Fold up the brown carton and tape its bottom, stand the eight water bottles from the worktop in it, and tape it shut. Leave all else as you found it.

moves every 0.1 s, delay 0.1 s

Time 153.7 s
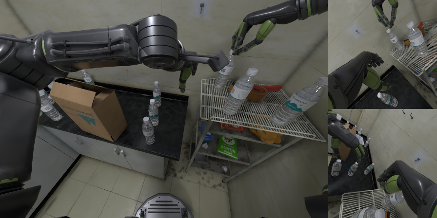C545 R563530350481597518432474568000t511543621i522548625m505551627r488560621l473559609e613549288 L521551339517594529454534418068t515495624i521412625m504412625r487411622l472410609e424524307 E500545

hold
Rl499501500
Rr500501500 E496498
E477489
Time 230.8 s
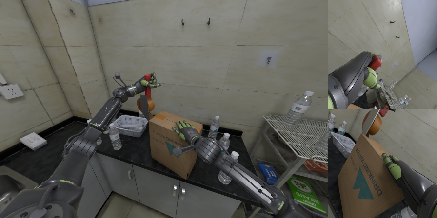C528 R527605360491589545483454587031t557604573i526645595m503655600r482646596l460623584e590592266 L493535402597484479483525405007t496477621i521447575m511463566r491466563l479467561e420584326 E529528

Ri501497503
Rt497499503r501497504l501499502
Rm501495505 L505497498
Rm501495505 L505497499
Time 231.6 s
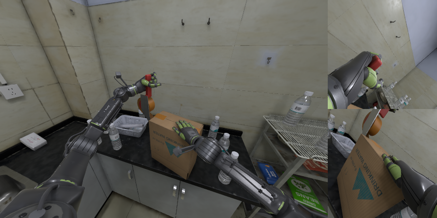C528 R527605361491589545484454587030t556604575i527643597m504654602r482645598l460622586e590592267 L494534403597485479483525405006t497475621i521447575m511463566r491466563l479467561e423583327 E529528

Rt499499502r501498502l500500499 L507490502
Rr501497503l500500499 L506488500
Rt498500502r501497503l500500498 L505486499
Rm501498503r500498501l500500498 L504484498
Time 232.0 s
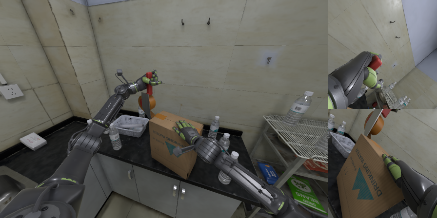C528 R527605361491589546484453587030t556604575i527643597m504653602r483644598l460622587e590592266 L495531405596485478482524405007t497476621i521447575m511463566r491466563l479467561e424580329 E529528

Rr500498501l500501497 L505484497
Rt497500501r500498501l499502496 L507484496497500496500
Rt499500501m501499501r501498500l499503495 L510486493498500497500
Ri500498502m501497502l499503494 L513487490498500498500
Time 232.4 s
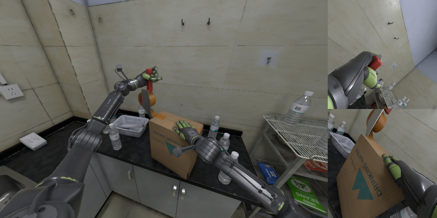C528 R527605361491588546484453587029t554604575i527643597m504654602r482645598l460622586e590592266 L496526404596485478482525405006t497476621i521447575m511463566r491466563l479467561e425577330 E529528

Rm501497502r500499499l499503493 L517490487499500498500
Rt500499501i501498502l499504493 L520493485499500499500i500499499
Rt501499502m502497504r501501498l500500499 L523496483499501499500i500498498
Rt500499502l501499503 L526499482498501499500
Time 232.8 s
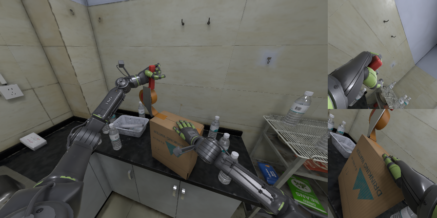C528 R527605361491589545484454587029t554605574i526644596m504654600r482645595l459626580e590592266 L502523400597492478481529406006t497476621i521447575m511463566r491466563l479467561e424575330 E529528

R500508498i501497503r501497503l501497505 L527501482498500499500i501498498
Rt498499502r500500502 L528501482498500498500
Ri502497504r500499503l500498502 L526502484497500497500t501497500
Rt501498502i502497504 L522503487495500496500
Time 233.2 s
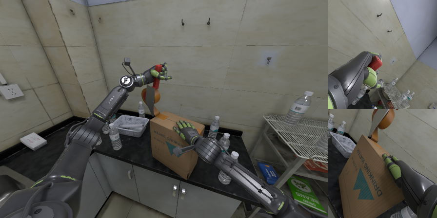C528 R527605361491589545484454587029t554605574i526644596m504654601r483646595l460624584e590592267 L510522393597500477478533408007t497476621i521446575m511463565r491466563l479467561e424574330 E529528

Rt501498502m501496505r499498502 L512505495i500499499
Rt502498502r499498503l500499501 Lt499499500i500498499
Ri501497503 L501506501m501498493
Rt503498502r499498503l500499501 Li501498498
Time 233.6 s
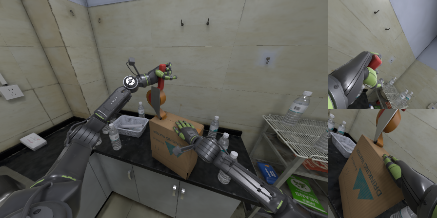C528 R526605361491589545484454587030t553604574i527644597m505654601r483646596l460623585e589592268 L514522391597498478479531407007t498475621i521444574m511462565r492465563l480467561e423574331 E529528

Ri501497503 L503506501i501498498
Rm500496504r499498502l500499501 L504506500
Rt501499501l500499502 L506506499498501499500
Rt501499501 L509507497
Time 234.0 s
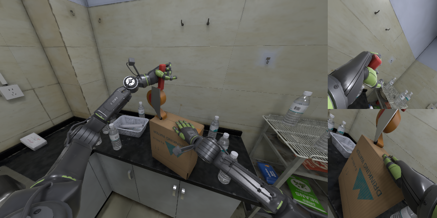C528 R526605361491589545484454587029t554604575i527643597m505654602r483645597l460623585e589592268 L514522391597497477479531407009t497476621i522443573m512462565r492465563l480467561e423574331 E529528

Rm500496504r499498503l500499501 L513507495499501500500
Rl499500500 L516508493499501501500e502500501
Rr499498502 L518508492499502501500e502501500
Rm500496505 L519509490500502501500e503501501
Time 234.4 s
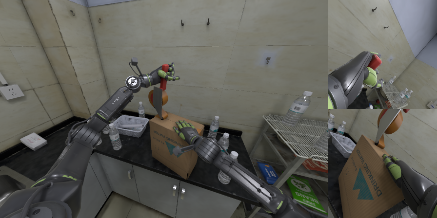C528 R526605361491589545484454587029t554604575i527643597m505654601r482646597l460623585e589592268 L519523388597501476477532408009t497476621i522443573m512462565r492465563l480467561e424572332 E529528

R500508498t502499501l501499501 L522510487500501502500
R502505498496500499500t504498501r499497503 L526511484501500503500
R504500498496501499500t503499501r500498502l501498501 L529512481501500503500
R506495496496502499500t503499500m500496504r499499501l500500499 L529513481501500503500
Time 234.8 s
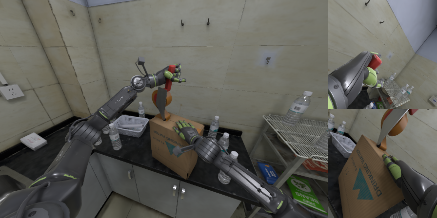C528 R527605361491589545484454588029t556603575i527643597m505653603r482644599l460622586e589592268 L527524382597508475474535410009t498476621i522443573m511462565r492465563l480467561e425569332 E529528

R508490492497503499500t500500499l500501499 L525513484500501502500
R507489484t501500499i499500500m499498502r499500499 L520511487499501501500
R503490476499501501500t498501499i499502498m499501499r500502496 L513509492
R500495470m500503497 L507507496
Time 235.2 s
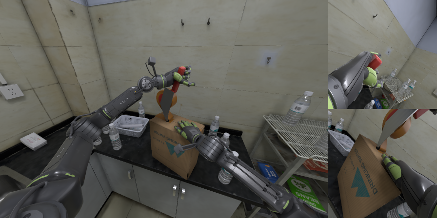C528 R529601356493590543486457589027t557603575i527641599m504650606r482641603l460623585e592591266 L536527376595517475471538412010t497477621i522443574m511462565r492465563l480467561e426566333 E529528

R497498466m500503497
R497500466i500501499m500502498e509504490
R497501466 L502507500
R498503472
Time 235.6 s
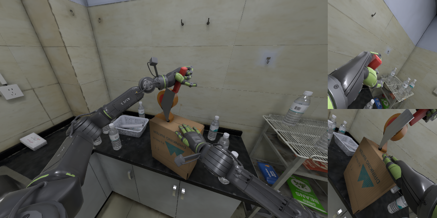C528 R528601342493590543487457589029t555604574i527643597m504653602r482641602l460623585e596594261 L536527375595517475471538412008t497476621i522443574m511462565r492465563l480467561e426566333 E529528

R499506479 L503507500496500497500
R499510487
R500513494
R500513498
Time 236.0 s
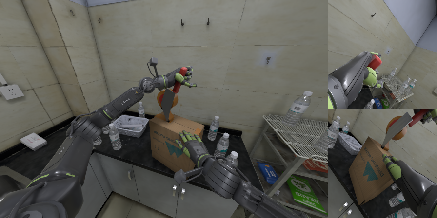C528 R527604335493590543487456589029t555604574i527644597m504653602r482643600l460623585e597597258 L536527375595517475471538412009t497477621i522443574m511462565r492465563l480467561e426566333 E529528

R500512499m500500499r501501498
R500510499r501499501
R501509499m501497503r501500500l500499501
Rm501498502r501498501
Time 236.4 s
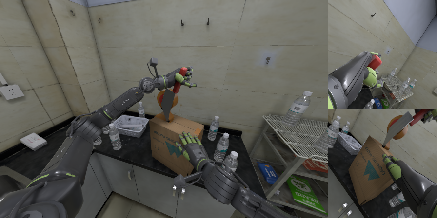C528 R527606335493589545487454588031t555604574i527644597m504656598r482647595l460624583e597599257 L536527375595517475471538412008t497476621i522443574m511462565r492465563l480467561e426566333 E529528

Rm500496505r501498501l500498503
Rr501497502l500497503
Rm500495507r501497502l500498503 L505507499496500497500
R500506499496500500500m500497505r501497502l500498502 L508509495497500498500
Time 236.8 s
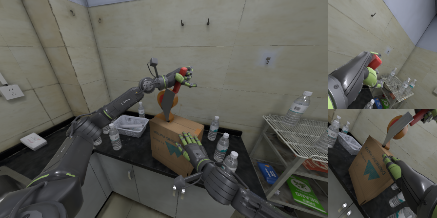C528 R527606335494589545486454588031t555604574i527644597m504656598r482648594l460624583e597599257 L536527375595517475471538412009t497477621i522443574m511462565r492465563l480467561e426566333 E529528

Rm500495506r501498501l500497503 L513510489498500499500
Rm500496505r501498500l500495506 L519512484499500501500
Rr501499499l501494506 L523514480500499501500
Rm500496505r501501497l500497502 L526514479500499501500
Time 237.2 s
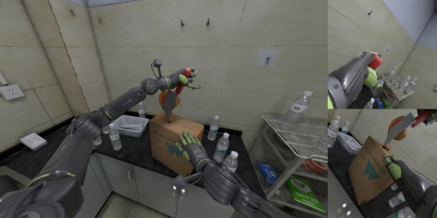C528 R527606335494589546486454588031t555604574i527644597m504656599r482647595l460623585e597599257 L542529370594523476469541414009t497477621i522443574m511462565r492465563l480467561e428563334 E529528

Rr500499498l500498502 L527514480499500501500
Rr500498503l501498501 L528513481499500501500
Rm501495505l501498501 L528513482499499500500
Rr499500502l501498501 L529512481499499499500
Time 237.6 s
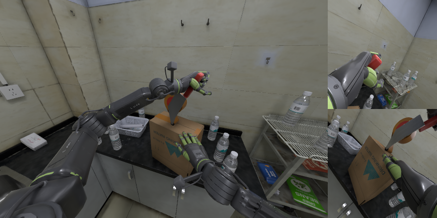C528 R527606335494589546486454588031t555604574i527644597m504656599r483646594l460623585e597599257 L552533361592532478465543417009t497476621i522443574m511462565r492465563l480467561e435563336 E529528

Rm500494506r499499503l501498500 L529512481499500500500
Rm500492508r499498504l501499499 L528513481499500500500
Rm500493508r500498503 L528513481499499499500
Rl501497501 L529513480499499500500
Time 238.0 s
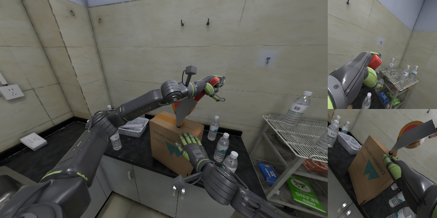C528 R527606335494589545486454588031t555604574i527644597m504656599r482648594l460623583e597599257 L564537352590539480462545419010t497477621i522444574m511462565r492465563l480467561e445564338 E529528

Rr500497504l500499500 L529514480499500500500
R500507499m500492509r500497504l500499501 L528514481499500500500
Rm500491510 L524513484499499499500
Rr500496504 L517510488498499498500
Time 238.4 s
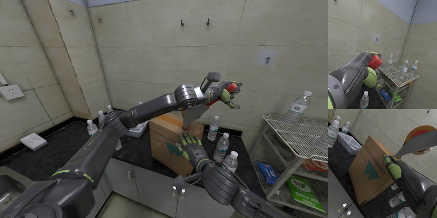C528 R527606335494589545486454588031t555604574i527644597m504656599r482647595l460623583e597599257 L575541344587547482459546422008t497476621i522444574m511462565r492465563l480467561e456564338 E529528

Rm500490511l500499502 L510508493t499499500
Rm500489511r500497503 L505505498
Rm501489512r501494506l500499503 Lt500497500
Rm501488512l501499503
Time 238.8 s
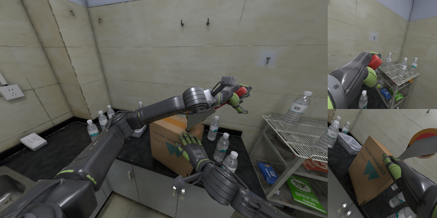C528 R527606335494589546486454588030t555604574i527644597m504655600r482647595l460623583e597599257 L578542341586549483458547422010t497478621i522444574m511462565r492465563l480467561e458564338 E529528

hold
Rm500488512l501498503 L503505498496500495500
Rr500495506 L506506496497500496500
Rm500488512r500494506 L511508491497500497500
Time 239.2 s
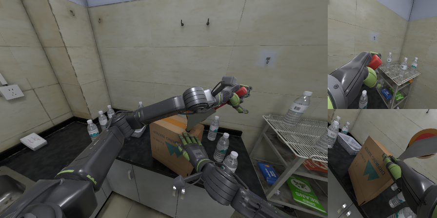C528 R527606335494589546487454588030t555604574i527644597m505654601r482646596l460623585e597599257 L578543341585549483458547423010t497477621i522444574m511462565r492465563l480467561e459564338 E529528

L516510486498500498500
Rm500488512r500494506 L519511484498500499500
Rm500488512 L519511484498499498500
Rr500494507 L516510486498499498500
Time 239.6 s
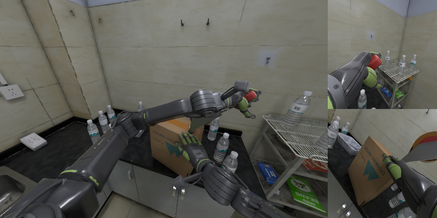C528 R527606335494588546486453587030t555604574i527644597m505654601r482645596l460623585e597599257 L584546335583554484455547424009t497477621i522444574m511462565r492465563l480467561e467564338 E529528

Rm500488512 L514509488498500498500
L512506492497499497500
Rm500488512r500495506 L510505494497499497500
L508503496498499498500
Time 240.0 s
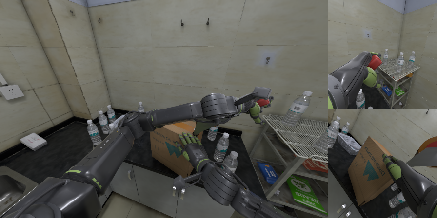C528 R527606335494588546486453587030t555604574i527644597m505654602r482645597l460623586e596599257 L590548330581557486454547425010t497478621i522444574m511462565r492465563l480467561e472563336 E529528

Rl500499501 L507501499499498500500
L507499500501498501500
L507498498503499504500
Rr500494506 L509501495504499506500
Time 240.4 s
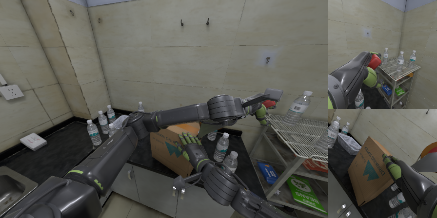C528 R526606335494588547486453587030t555604574i527644597m505654602r483645597l460622586e596599256 L593549329580559488454547424008t498476622i522443573m512462564r492465563l480467562e476562335 E529528

L512505492504499506500
Rm499488512 L513511490504499506500
L512515490504500506500
Rl501500500 L509517492504500506500
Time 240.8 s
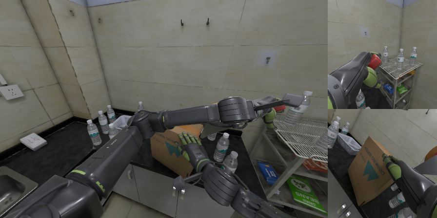C528 R526606335494588546486453587030t555604574i527644597m505654602r482645597l460622586e596599256 L598553326576564491452547426009t497477621i522443573m512462564r492465563l480467562e482561333 E529528

Rm499487512 L505519495504500506500
L502518497504500505500
L500513498503500504500
Rl500499501 L499506498
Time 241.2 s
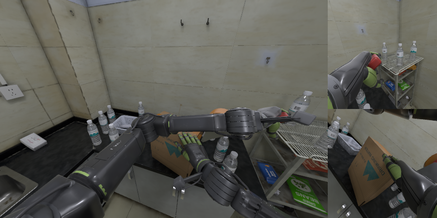C528 R526606335493588546486453587029t555604574i527644597m504653602r482645597l461623585e596599256 L601561325573568494449547428008t498476622i522443573m512462564r492465563l480467562e483564333 E529528

L499501499
hold
hold
L499499499502500503500
hold
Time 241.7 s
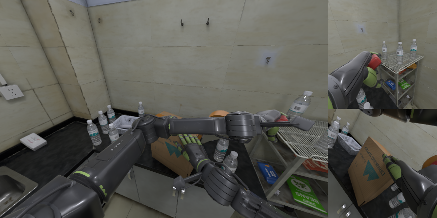C528 R526606335493588546486453587029t555604574i527644597m504653602r482645597l460623585e596599256 L601563324573569494449547428009t498476622i522443573m512462564r492465563l480467562e483564332 E529528

hold
Rl499500500 L497498499501501503500
Rr500494507 L495499499501501504500
L493500499502502505500
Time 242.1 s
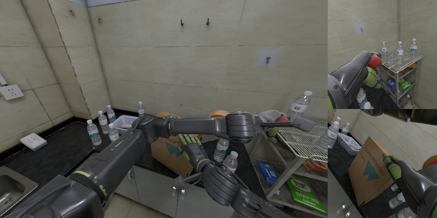C528 R526606335493588546486453587029t555604574i527644597m504653602r482645597l460623585e596599256 L600563324571570494448547429010t497477621i522443573m512462564r492465563l480467562e483563333 E529528

L491501498502504505500
Rr500495506 L490500500502503505500
Rr500494506l500500501 L490500502
Rr500493507 L491500504
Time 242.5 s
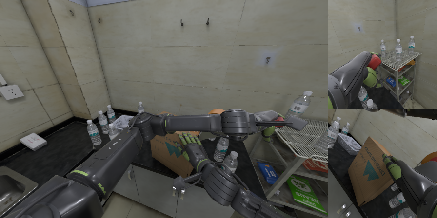C528 R526606335493588546486453587029t555604574i527644597m504653602r482645597l460623585e596599256 L597564324569572492443546431008t498476622i522443573m512462564r492465563l480467562e479562334 E529528

Rr500492508 L491501506502501503500
Rr500495506l501498502 L492504506
Rr500494506l501497503 L494507505503500504500
Rl501498501 L495509503
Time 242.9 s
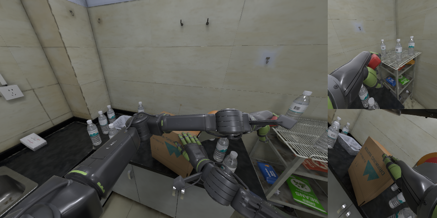C528 R526606335493588546486453587029t555604574i527644597m505653602r483645597l460623586e596599257 L595565325569572490443546431009t498477622i522443573m512462564r492465564l480467564e477564335 E529528

Rl501501499 L496510502503500505500t499499500
L496511502
Rr499494506 L496509502504500505500
Rm498488513 L496507502t500496499
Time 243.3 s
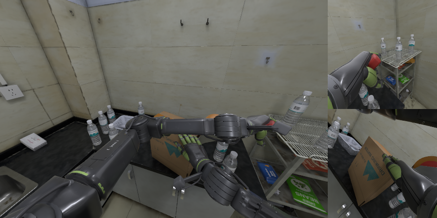C528 R526606335493588546486453587029t555604574i527644597m505653602r483645597l461623585e596599257 L594570325569572491443545431011t497479622i522443573m512462564r492465564l480467564e476567335 E529528

Rl500499500 L496505502
Rm498488512l499500500
Rm499483515l499499500
Rm499484515
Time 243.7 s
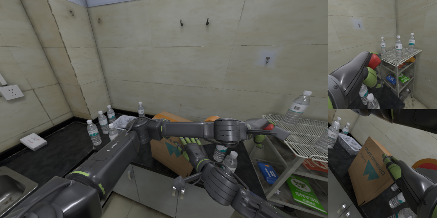C528 R526606335493588546486453587030t555604574i527644597m504654602r482645597l460624584e596599257 L594572325569572491443545431009t498477621i522443573m512462564r492465564l481467564e476568335 E529528

Rm499487512
Rm499488511 L496499504
Rl500500501 L495496505502500503500
L493492506501500501500
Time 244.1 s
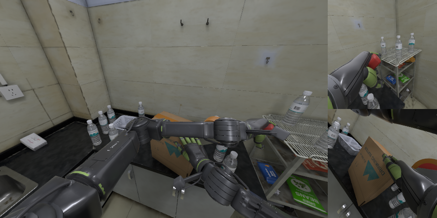C528 R526606335493588546486453587030t555604574i527644597m504654602r482645597l460623584e596599257 L594572325569572491443545431009t498476621i522443573m512462564r492465564l481467564e476568335 E529528

Rl500501500 L489487508499500499500
Rm499487512l501500500 L487483510498500497500
L485480511497500496500
Rr500494507l500501499 L484480512496500495500
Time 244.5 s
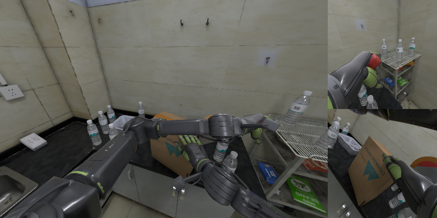C528 R526606335493588546486453587030t555604574i527644597m504654602r482645597l460623585e596599257 L592566327575565487447546428010t497477621i522443573m512462564r492465564l481467564e471569336 E529528

Rl500500501 L484480512495501495500
Rm499487513l500499501 L483480512496501495500
Rl500499500 L483482513496500495500
Rl500501499 L484484512496500496500
